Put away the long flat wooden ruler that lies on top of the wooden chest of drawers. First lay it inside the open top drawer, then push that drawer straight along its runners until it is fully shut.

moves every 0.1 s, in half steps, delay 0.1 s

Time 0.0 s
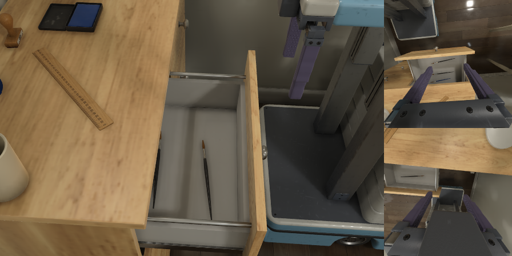C551 R503580450500600500506500600080e560484482 L538595352500600500494500400080e572480391

hold
L481506507500504500500
L455514517500510500496
L421524528500516500500
L395532538500522500500
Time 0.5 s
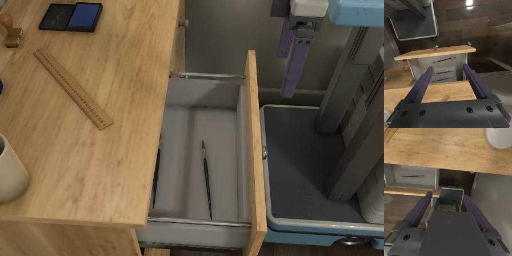C551 R503580450500600500506500600080e560484482 L534596353500600500491500400076e570480391

L380538546500526500500
L372542549500526500496
L370542549501528503500
L370542549501528503500
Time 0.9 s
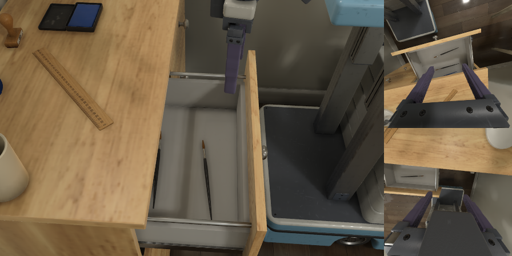C551 R503580450500600500506500600080e560484482 L514603361501600500477500403072e557484388

L368542548501528503500
L368542550500526500496
L368542550500526500500
L369542550500528500500
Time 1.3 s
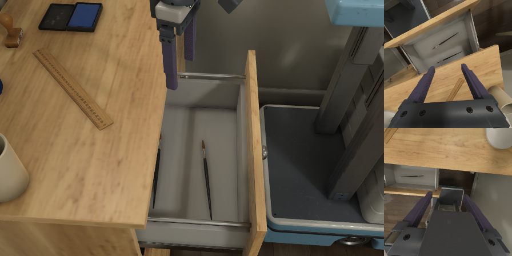C551 R503580450500600500506500600080e560484482 L493610369501600500462500408068e541492387

L370542549501528503500
L370542549501528503496
L370542549501528503500
L370542549501526503497
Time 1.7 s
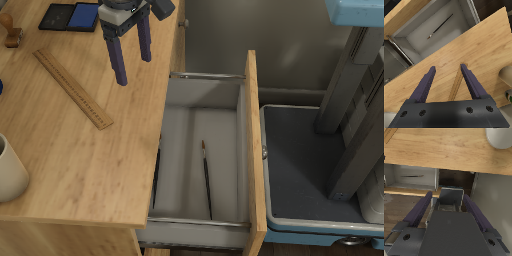C551 R503580450500600500506500600080e560484482 L471617377501600500448500415064e526503390

L373546548499526502500
L376554547500526500500
L386566543500528500500
L400582536501530503497
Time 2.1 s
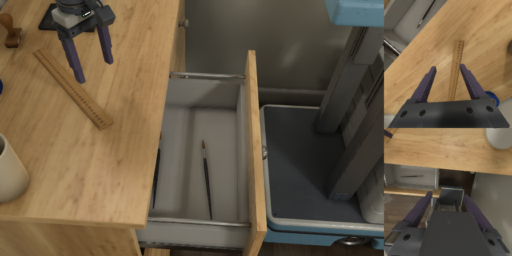C551 R503580450500600500506500600080e560484482 L450625385501600500435501424061e513520394

L427584526501526503500
L451576517501522503500
L472552509
L488528503
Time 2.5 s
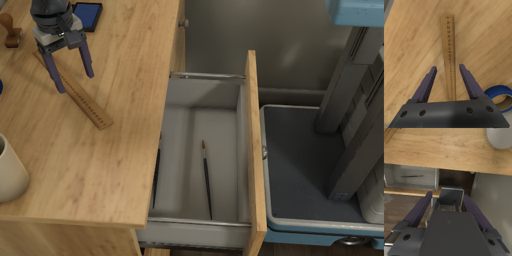C551 R502580450500600500506500600080e560484482 L438638389501600500425501434058e504541396

L495510502499502502500
hold
hold
hold
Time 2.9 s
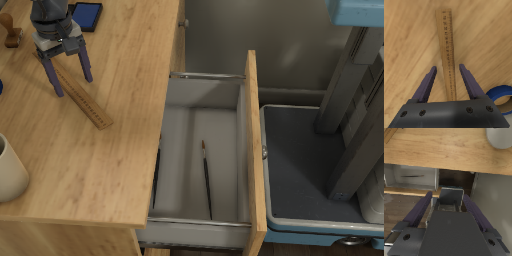C551 R502580450500600500506500600080e560484482 L437640390500600500424500435058e503545397

L501512498500500500497
L501522498500500500492
L501526498
L498518499
L500510500
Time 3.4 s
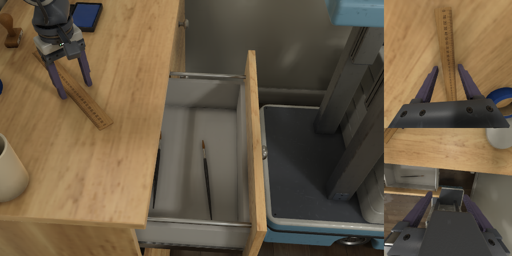C551 R502580450500600500506500600080e560484482 L437643389500600500424500435050e503547397

hold
hold
L500506500500500500460
L500506500500500500460
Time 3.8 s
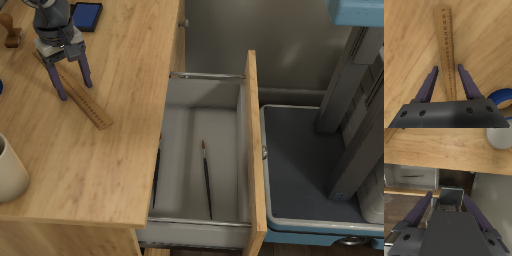C551 R503580450500600500506500600080e560484482 L437644389500600500424500435048e502547397

L500506500500500500467
hold
L500500500
L500488500
L500470500
L500446500
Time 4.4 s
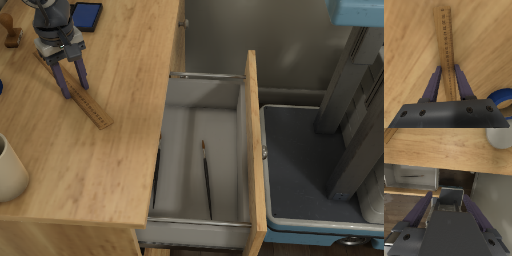C551 R502580450500600500506500600080e560484482 L437644389500600500424500435033e502547397

L500446500
L502462501
hold
hold
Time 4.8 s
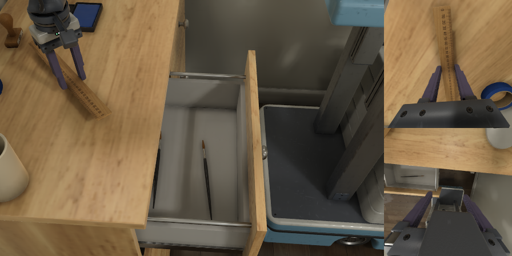C551 R503580450500600500506500600080e560484482 L437636389500600500424500435033e504542397

hold
hold
L521500492500506500500
L549500485500514500500
L583498472500522500500
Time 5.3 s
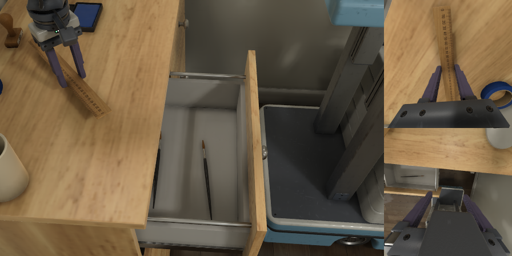C551 R502580450500600500506500600080e560484482 L438635389500600500423500436033e504541397

L609498464500530500500
L626498460500534500500
L634500457501536498500
L637500459501536498500
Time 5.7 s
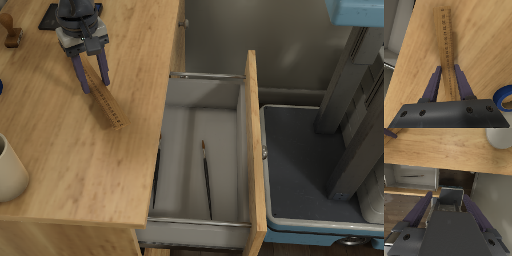C551 R503580450500600500506500600080e560484482 L453635384499600500414499448033e510525393

L638500457501536498500
L638500457498536499500
L636500456498536499500
L634506457499536497500
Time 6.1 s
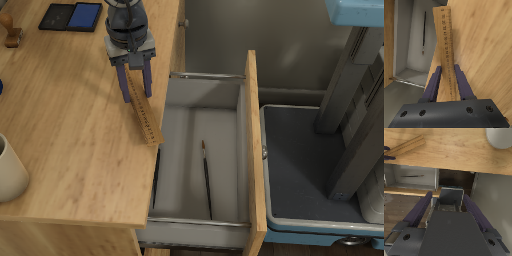C551 R503580450500600500506500600080e560484482 L475635377499600500406499467033e518513388

L628514459501536498500
L607536467501536498500
L579558477500536500500
L543590487498534499500
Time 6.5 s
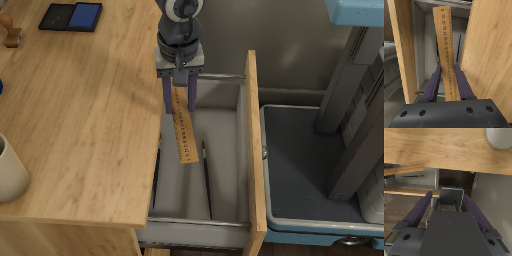C551 R503580450500600500506500600080e560484482 L496637370500600500401500487033e525507381

L518614495498530499500
L498630499500520500500
L488636501
L484638501
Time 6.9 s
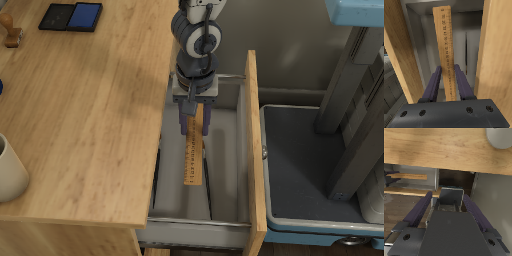C551 R502580450500600500506500600080e560484482 L502654368500600500400500505033e518519376

L482638501
L482634501
L484624501
L488602501
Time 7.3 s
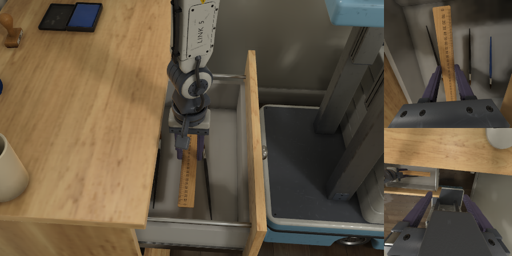C551 R503580450500600500506500600080e560484482 L499677368500600500400500506033e510541373

L491578500
L494556499
L497540501
L499524502
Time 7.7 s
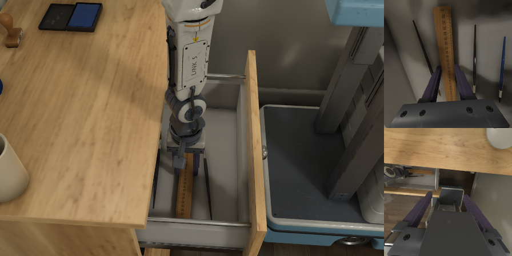C551 R503580450500600500506500600080e560484482 L497692368500600500400500506033e508556373

hold
hold
hold
L500500500
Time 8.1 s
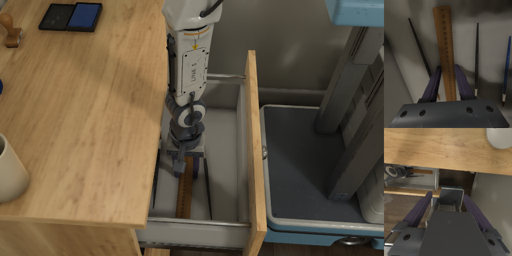C551 R503580450500600500506500600080e560484482 L497695368500600500400500506033e508559373

hold
hold
hold
hold
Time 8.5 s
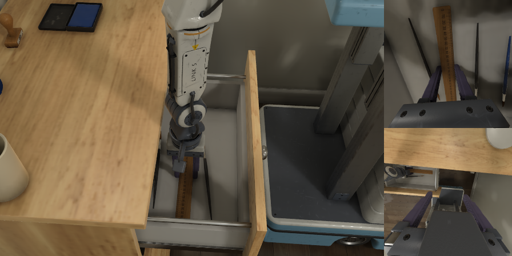C551 R503580450500600500506500600080e560484482 L497695368500600500400500506033e508559373

hold
hold
hold
L500500500500500500512
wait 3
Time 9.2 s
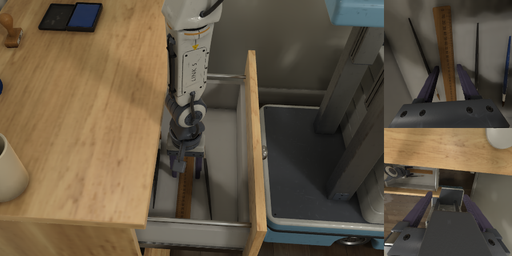C551 R503580450500600500506500600080e560484482 L497695368500600500400500506045e508559373

L500494500
L500474500
L503448497500500500490
L516414494498500504500
L529390489497500507482
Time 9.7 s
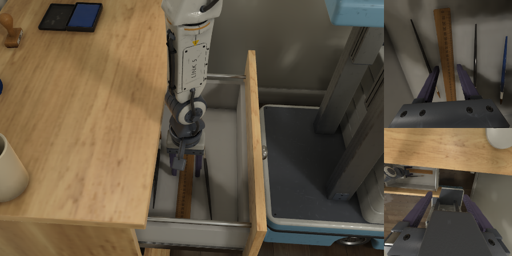C551 R502580450500600500506500600080e560484482 L497692368500600500400500506043e508555373

L544374485496500509500
L553370480497500507490
L563372474
L567374469497500501492
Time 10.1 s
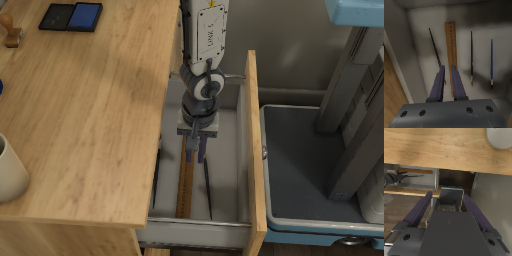C551 R502580450500600500506500600080e560484482 L503672366495600498400495506015e513536371

L573380465
L581386462498500499495
L595404460499500497500
L609426457499500497500
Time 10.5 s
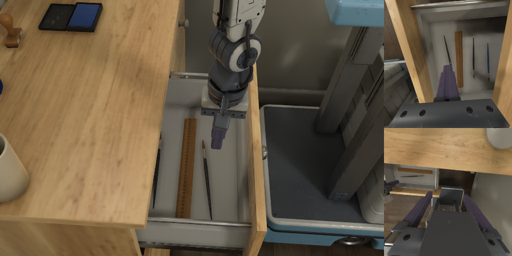C551 R502580450500600500506500600080e560484482 L515652360494600497400494506000e526515367

L623456457497500497500
L626488460
L609526468496500498500
L582560480496500500500
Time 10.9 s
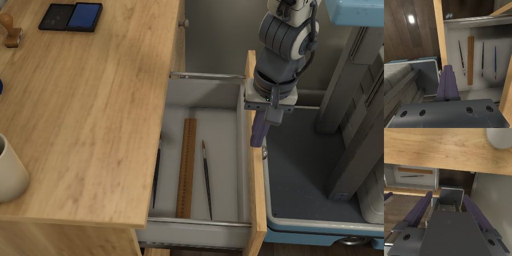C551 R503580450500600500506500600080e560484482 L534642353495600496400495506000e541506360

L542592495493500501500
L508606506492500503500
L480596511494500504500
L468572512496500505500
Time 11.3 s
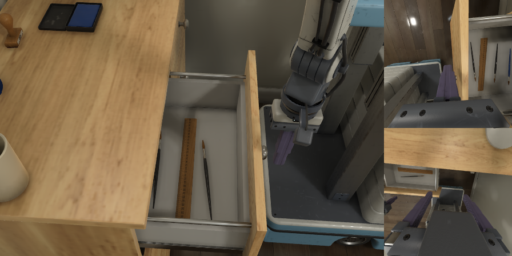C551 R503580450500600500506500600080e560484482 L543655351495600493400495506000e541519348

L473540507
hold
hold
hold
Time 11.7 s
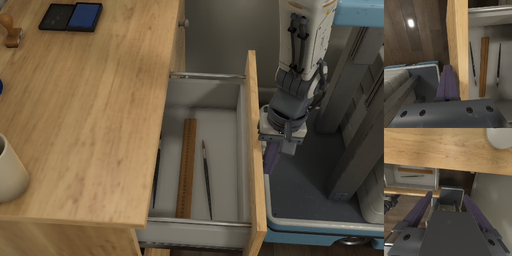C551 R503580450500600500506500600080e560484482 L539664353493599491400493507000e534529347

L497500501499500502500
L487500500497500503500
L473500501495500506500
L448500503490500513500
L424502503486500520500
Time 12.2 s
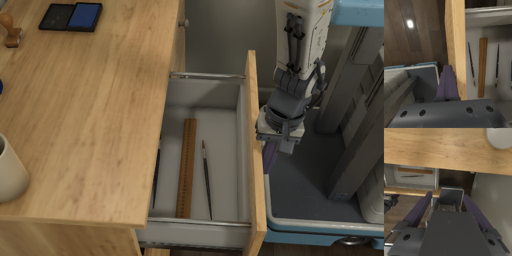C551 R503580450500600500506500600080e560484482 L538664353491599490401492506000e533529348

L402502504484500526500
L387502506483500532500
L379502504484500535500
L375502505485500537500
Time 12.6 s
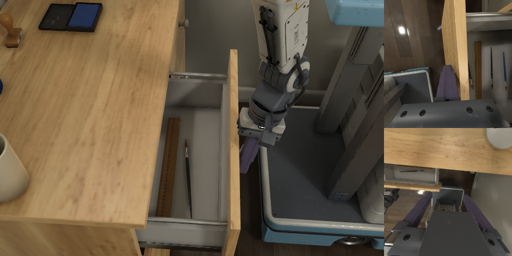C551 R503580450500600500506500600080e560484482 L524665353479596482402480507000e525532354

L375502505485502537500
L375502505487502538500
L381502505488502536500
L392502506491504535500
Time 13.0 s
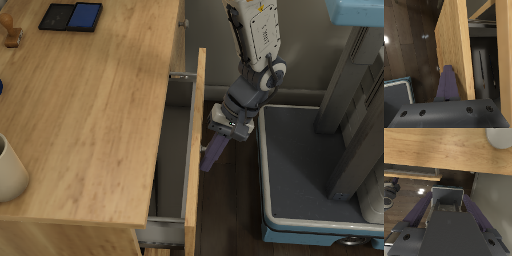C551 R503580450500600500506500600080e560484482 L504665355459588474409461511000e517537363

L410502505493504530500
L429500505494504524500
L450500504498502514500
L463500503
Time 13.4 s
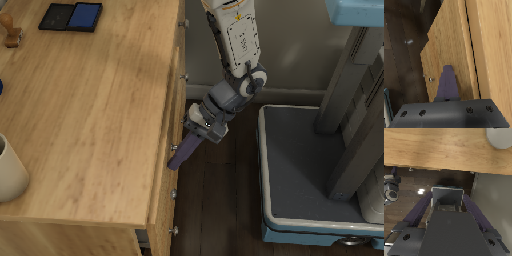C551 R503580450500600500506500600080e560484482 L488665355444577471417446514000e512544368

L472500503
L479500502
L486500502
hold
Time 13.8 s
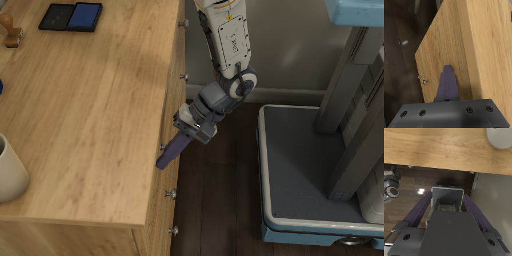C551 R503580450500600500506500600080e560484482 L483665356442576471419443515000e511544370

L490500502501502503500
hold
L491500500
hold
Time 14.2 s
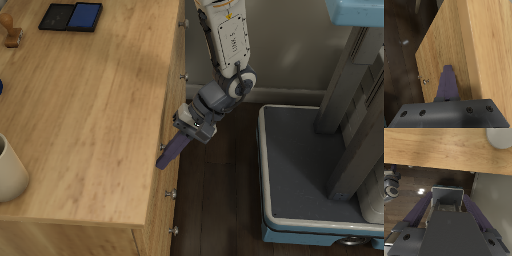C551 R503580450500600500506500600080e560484482 L483665356442576471419443514000e511544370

R500500500
L500498500499500502510
L518494499497500501507
L543484498496498500523
L572472496495496498500
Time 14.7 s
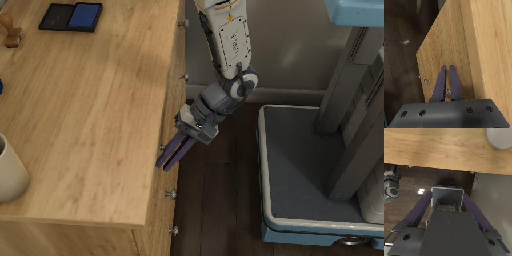C551 R503580450500600500506500600080e560484482 L483666356442576471419443515004e511545370

L589466492495494496540
R500500500 L592456491495494496537
L582454493495494496527
L568458496495496498500
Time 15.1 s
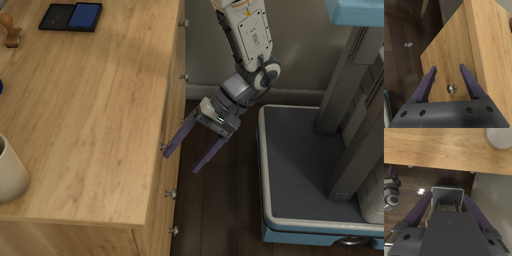C551 R503580450500600500506500600080e560484482 L496660355444576467418445514060e514541366

L547470497495496498500
L527482499
hold
L503498499
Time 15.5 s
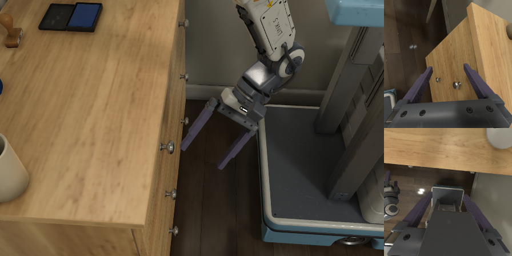C551 R503580450500600500506500600080e560484482 L505654354446576464417447514080e517538362

hold
hold
hold
hold
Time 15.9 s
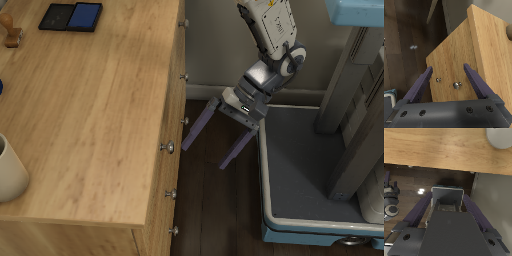C551 R503580450500600500506500600080e560484482 L506654354446576463416447514080e517538362

hold
hold
hold
hold
